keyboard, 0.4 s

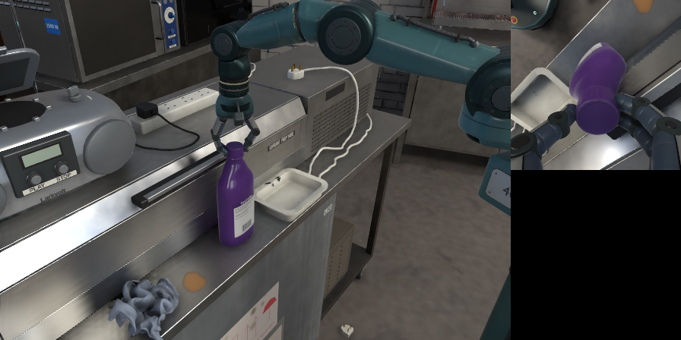R -43 422 785, 0 100 0, -98 0 -20, 30, tips 0 -22 122, 10 23 123, -10 23 123. Camera 670, 0 52 85, 100 0 0

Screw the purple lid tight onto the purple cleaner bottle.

> d1 f4 s2 e43 x15
